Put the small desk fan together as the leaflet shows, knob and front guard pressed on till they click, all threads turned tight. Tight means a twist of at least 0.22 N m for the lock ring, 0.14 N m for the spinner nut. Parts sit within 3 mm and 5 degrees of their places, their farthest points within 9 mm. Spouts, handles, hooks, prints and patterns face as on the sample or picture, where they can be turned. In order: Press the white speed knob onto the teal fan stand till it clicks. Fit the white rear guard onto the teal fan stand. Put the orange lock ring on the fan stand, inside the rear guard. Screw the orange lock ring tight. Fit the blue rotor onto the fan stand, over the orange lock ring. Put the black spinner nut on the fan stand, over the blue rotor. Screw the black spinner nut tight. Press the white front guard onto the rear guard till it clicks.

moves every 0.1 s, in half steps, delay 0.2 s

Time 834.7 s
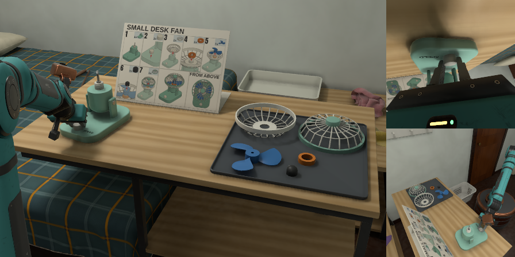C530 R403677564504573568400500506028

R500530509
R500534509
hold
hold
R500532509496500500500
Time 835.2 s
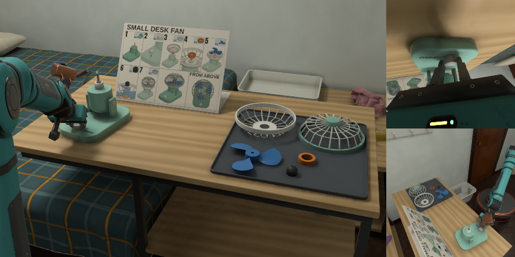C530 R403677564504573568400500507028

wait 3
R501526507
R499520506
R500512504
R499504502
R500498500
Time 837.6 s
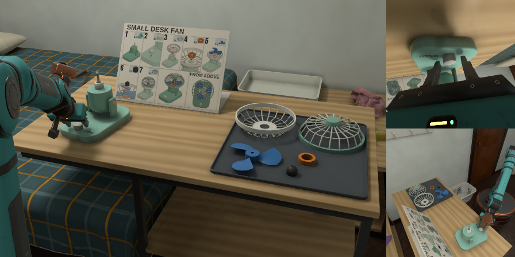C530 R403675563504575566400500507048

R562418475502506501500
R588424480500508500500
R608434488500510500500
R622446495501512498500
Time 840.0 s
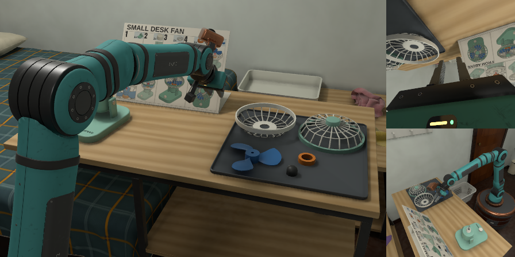C530 R522656573530573561410500544028

R559544528
R533534521
R514518512
R504506504
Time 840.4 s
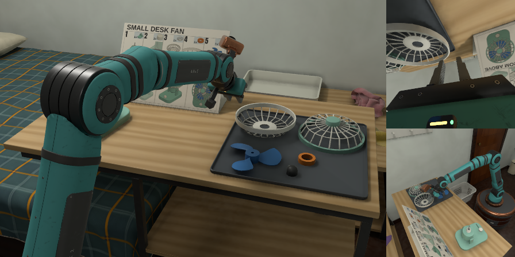C530 R534664578531573561411500546028

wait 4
R498498500
R496498500
hold
hold
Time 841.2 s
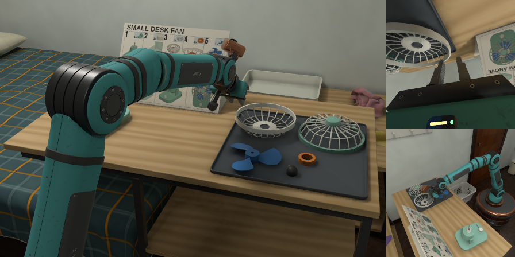C530 R535665579531573561411500546028

hold
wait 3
R502506504
R508518512
R513538520
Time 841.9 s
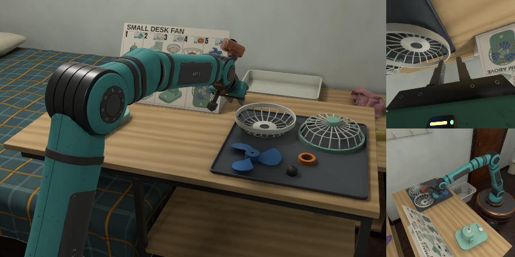C530 R535665579531573561411500546028

R515552526
R513550522500502500500
R508538514
R502520504
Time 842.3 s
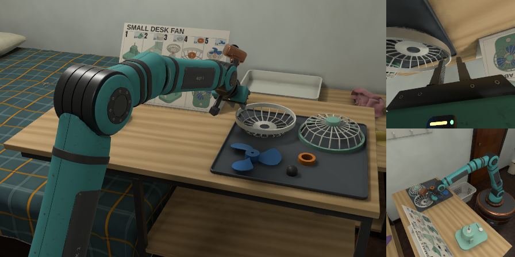C530 R537673583531573561411500546028

R500506500
hold
hold
R498498498500500500472
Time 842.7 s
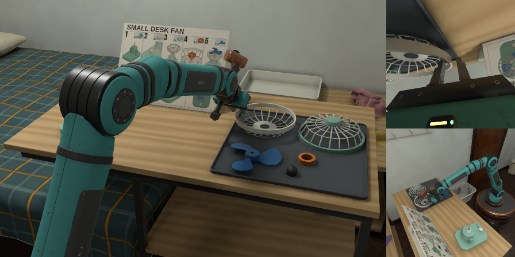C530 R538676584532573560411500547028

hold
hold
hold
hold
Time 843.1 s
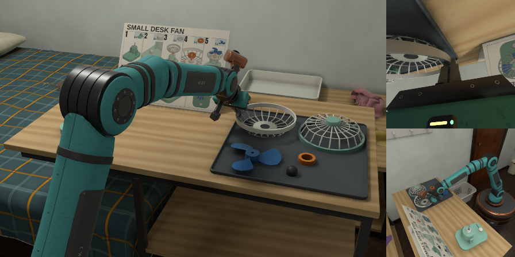C530 R538677584532573560411500547003

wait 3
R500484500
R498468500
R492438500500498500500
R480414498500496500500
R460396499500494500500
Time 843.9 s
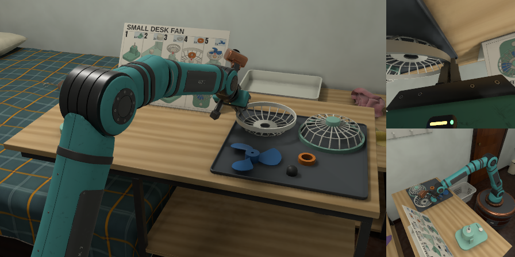C530 R538674584532573560411500546003

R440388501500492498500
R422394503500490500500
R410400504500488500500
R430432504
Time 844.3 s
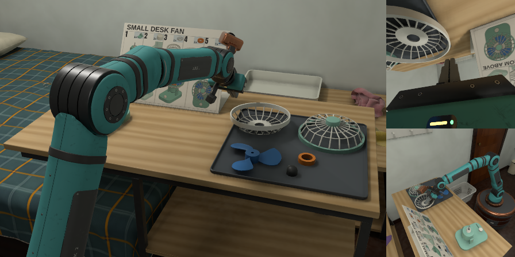C530 R530657584530573561410500543000

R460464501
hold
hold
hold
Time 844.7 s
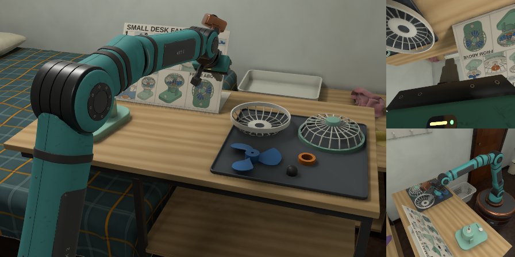C530 R520646585527573563408500539000

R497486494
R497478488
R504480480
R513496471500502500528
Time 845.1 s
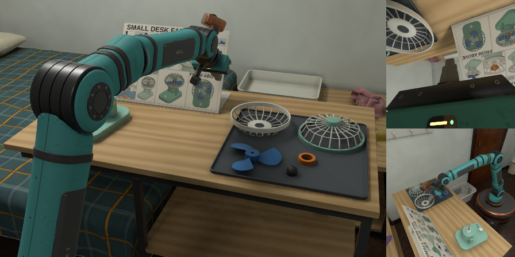C530 R519645584526573563408500539000

R529532467500504500500
R541566466500504500500
R546590478500506500500
R543596491
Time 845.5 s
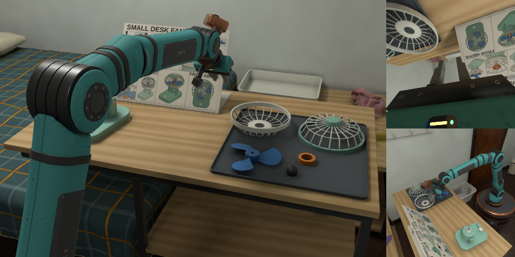C530 R523649580527573562409500540028

R530578504500504500500
R518554507
R508528504
R502510502
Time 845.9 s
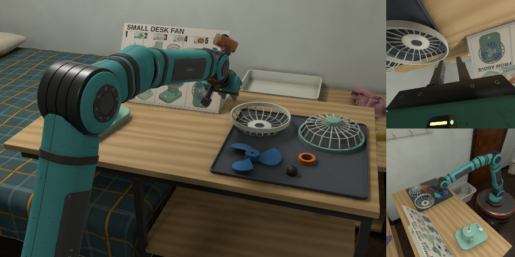C530 R529663579529573562409500543028

hold
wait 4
R504506504
R507518512
R513538523
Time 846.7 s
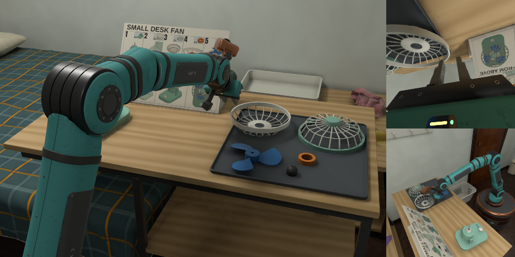C530 R530665580529573561410500543028

R516552529
R515552523
R509540515
hold
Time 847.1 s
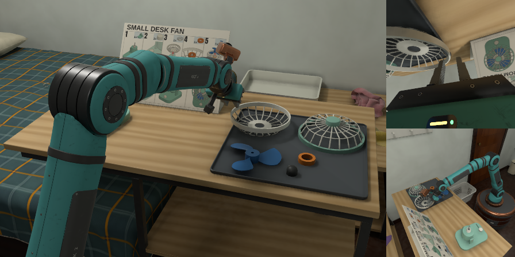C530 R532672584529574561410500543028

R500506500
hold
R500498498502502500472
hold
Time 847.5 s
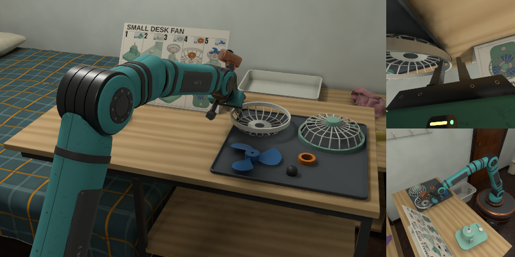C530 R533676585529573561410500543028

R498498500
hold
hold
hold
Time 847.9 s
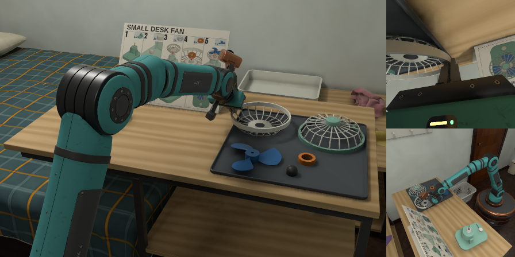C530 R533677585529573562410499543003

hold
hold
R500496498
hold
R502496496
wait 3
R500482500
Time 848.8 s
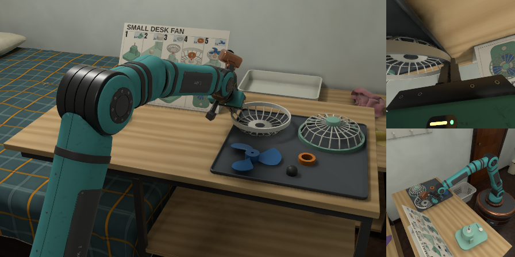C530 R533676585529573562410499543003

R498466500
R488434499500498498500
R476408499500496498500
R456390500500494498500
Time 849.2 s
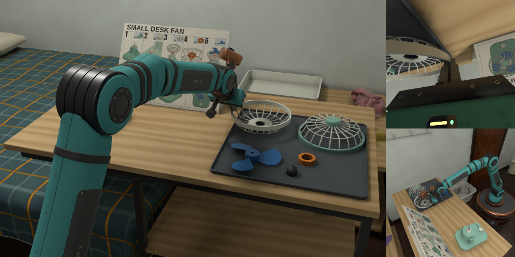C530 R533672585529573562410499543003

R436386500500490500500
R416390502500488500500
R401400504500488500500
R393410505500488500500
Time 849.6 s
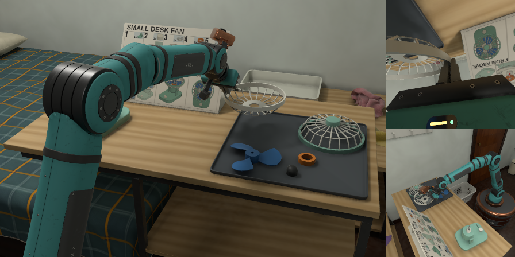C530 R523654586526573563408500539003

R387416505500488500500
R381424502500486500500
R376428503500486500500
R374436502500486500500
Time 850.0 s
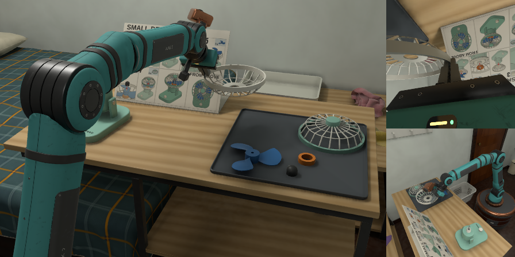C530 R504639587522573565405500532003

R373440504500488500500
R371446503500488500500
R370448505500488500500
R368452502500486500500
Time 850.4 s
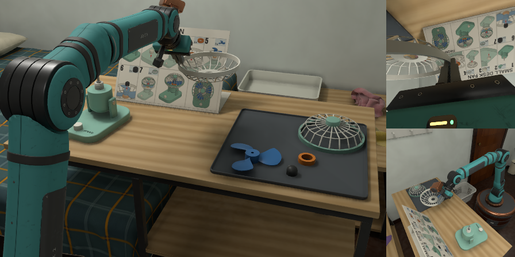C530 R482629588517573566403500525003

R367456504500486500500
R366458503502486501500
R365462502502488501500
R364468503502488501500
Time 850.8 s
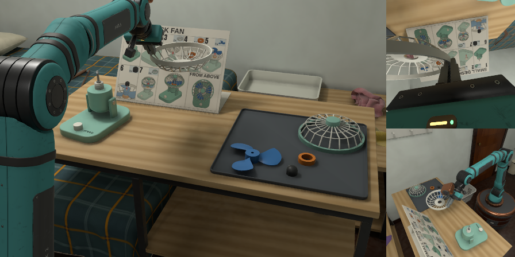C530 R459622589512573567402501518003

R363472502500488500500
R364476505500486500500
R364480502500486500500
R363486502500486500500
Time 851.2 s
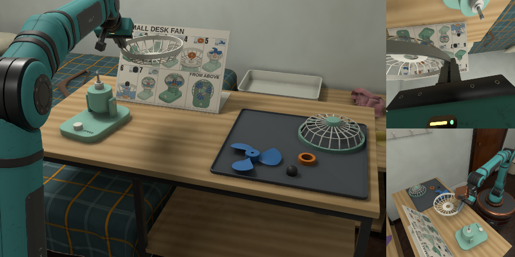C530 R436617590508573568401501511003

R361492502500488500500
R362502502500488500500
R365514504501490503500
R380534502
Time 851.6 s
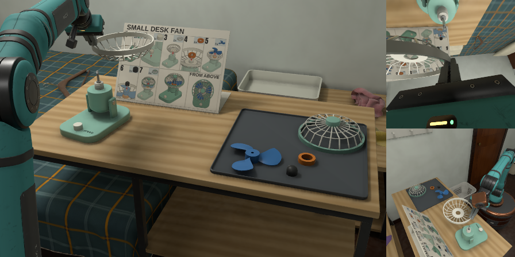C530 R412616591503573568400501503003

R400548502
R433552498500498500500
R465544497
R488524496
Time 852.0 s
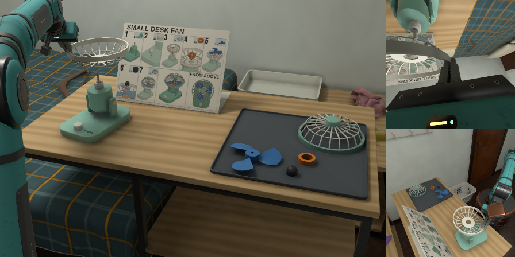C530 R394624592500573568400500500003

R497508496
hold
hold
hold
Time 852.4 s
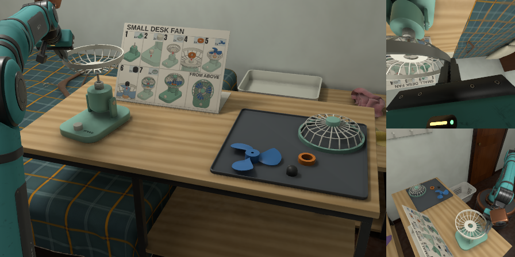C530 R392627591500573568400500500003

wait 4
R507504495
R513514493
R512534495
R507552495
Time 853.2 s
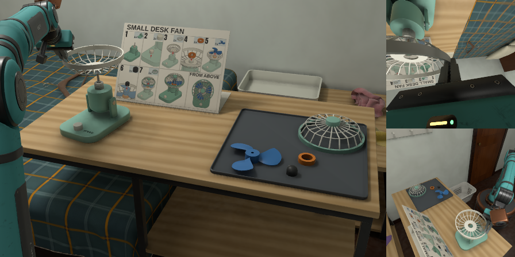C530 R393629591500573568400500500003

R504562497
R502558496
R502542496
R499528497
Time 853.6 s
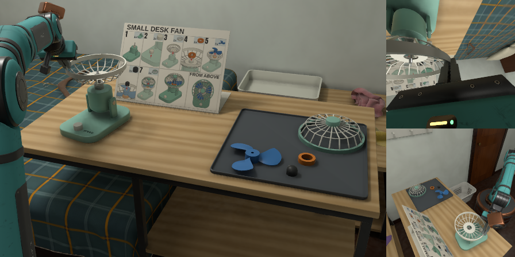C530 R393638591500573568400500500003

R499522497
R499522497
R501520498
R502518496
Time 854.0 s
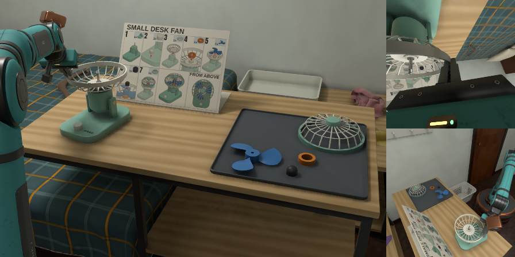C530 R393644591500573568400500500003

R502512496
hold
hold
hold
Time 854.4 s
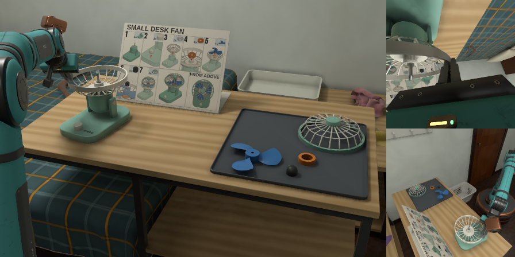C530 R393647591500573568400500500003

R501498498500500500521
hold
hold
hold
hold
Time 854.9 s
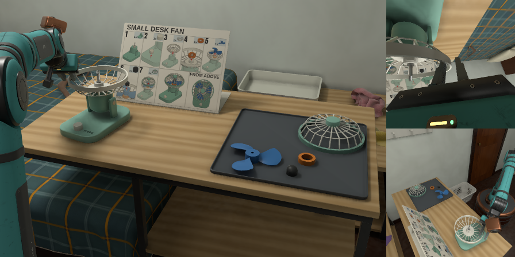C530 R393647591500573568400500500024

hold
R499484493
R503468486
R515442472
R532424458497498501540
R559420446495492502540
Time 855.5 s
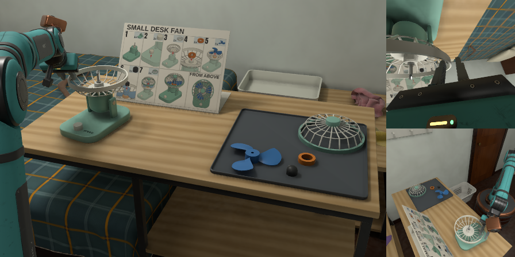C530 R394644590500573568400500500024

R583428441491488500540
R602440440488484500522
R610452441487482499500
R617462442485480498500
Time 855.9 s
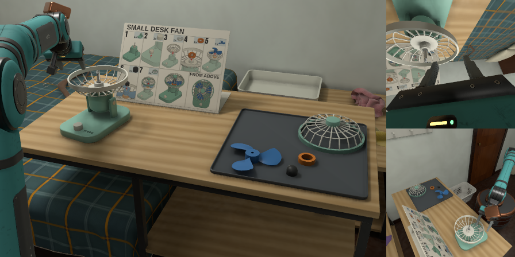C530 R404632581497575566400500495072

R620470443485480498500
R624476445485480497500
R626482446485480497500
R627488448485480497500
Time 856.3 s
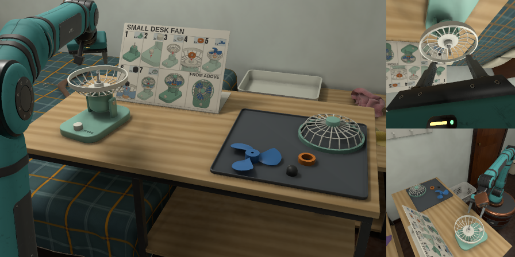C530 R424626572490581558401500484072

R628490448485480497500
R629494450485482496500
R630496450484482495500
R630500449484480494500
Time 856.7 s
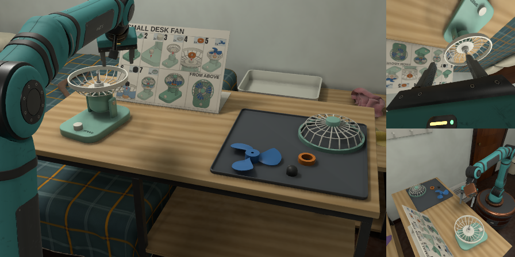C530 R446624563485586550404500472072

R631502451485480493500
R630506451485480492500
R631508451485480492500
R631510453486480492500
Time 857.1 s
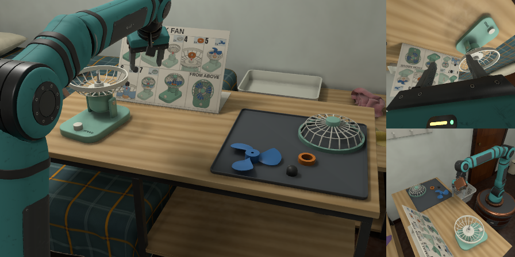C530 R468624555483590540408500460072

R631512454486482492500
R630514454486482492500
R629518455486480491500
R631520455486480491500
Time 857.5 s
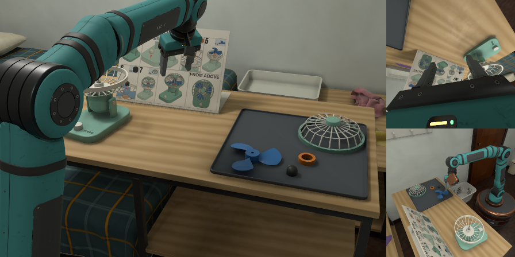C530 R491626547483594530413500450072

R630522455486480491500
R630524456488480489500
R629528456488480489500
R628530456488482489500
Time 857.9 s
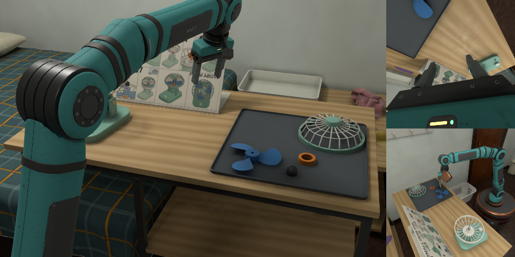C530 R514630540484596521420500440072

R629534458488482489500
R628538458488480489500
R626542459487480487500
R625546459487480487500
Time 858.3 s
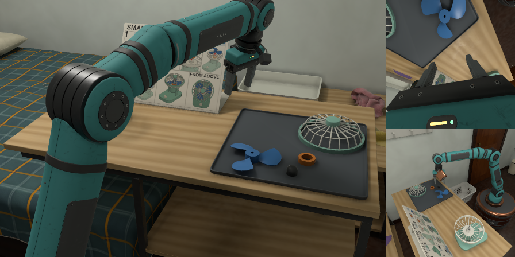C530 R536636532488598513428500431072

R621550462489480486500
R619558463491482487500
R614564463492484489500
R607576465493486490500
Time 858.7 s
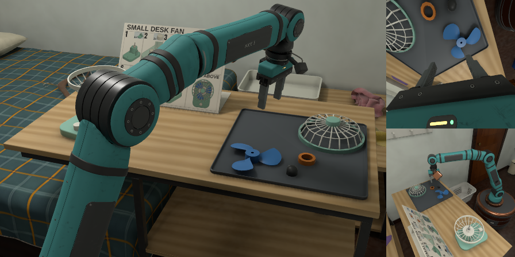C530 R558644526494600505437500422072

R598584469494488492500
R577592475496492493500
R556594483
R530578488
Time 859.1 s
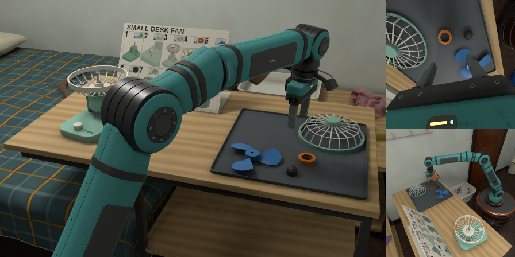C530 R576658520498600501444500417072

R513558494
R502530496
hold
hold
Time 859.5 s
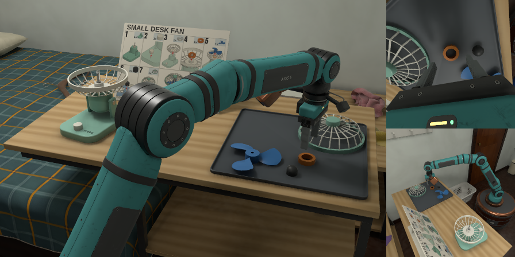C530 R582671518500600500444500417072

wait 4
R496498501
hold
hold
hold
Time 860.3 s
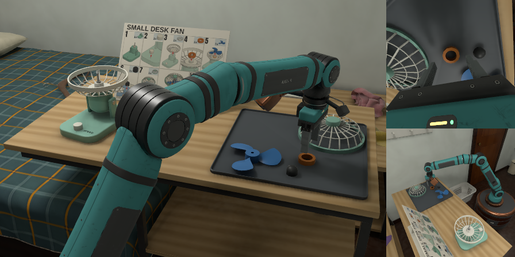C530 R582672518500600500444500417072

R497496499
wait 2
R497508499
R497522499
R496544498
R496558498
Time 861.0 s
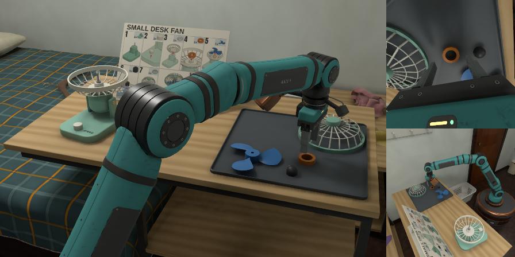C530 R582673518500600500444500417072

R496556498
R497542499
R497522499
R497508499
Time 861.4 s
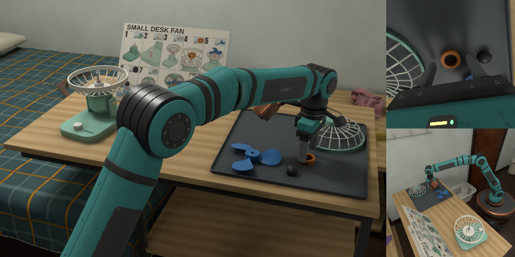C530 R582683518500600500444500417072

hold
hold
R497498499500498500460
R497496499500498500460
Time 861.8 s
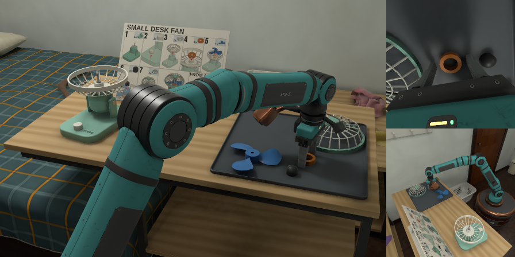C530 R582685518500600500444500417072

R497496499500500500460
R499496498500500500490
R499496498500500500490
R499498498500500500490
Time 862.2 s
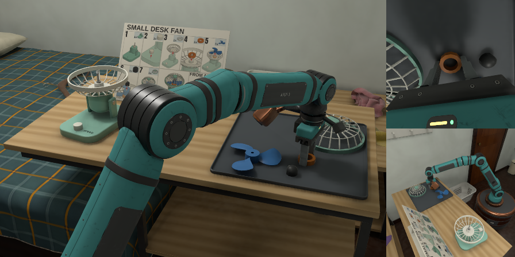C530 R582685518500600500445500417047

hold
hold
R497496499
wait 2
R497484499
R496468501
R489438502502498499500
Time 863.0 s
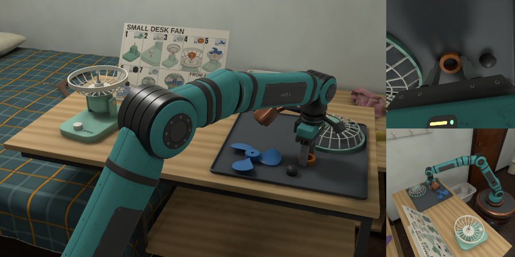C530 R582685518499600500445500417047

R480412506502494499500
R464392514499488498500
R446388523499482498500
R428392532500478500500
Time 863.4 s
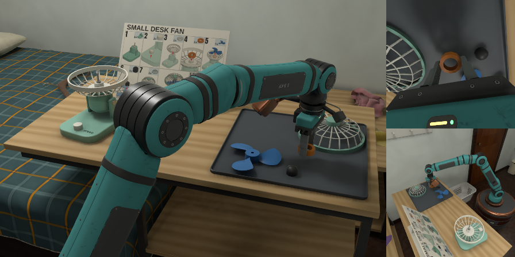C530 R579672519500600501447500415047

R414400535500474500500
R405408539500470500500
R400418541500470500500
R394424543500470500500
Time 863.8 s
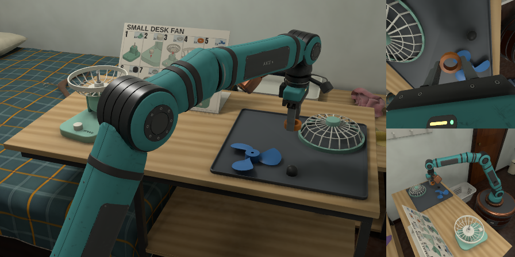C530 R566655525500600500461500408047

R391428545500470500500
R387434547500470500500
R385438548501470502500
R383444547500470502500
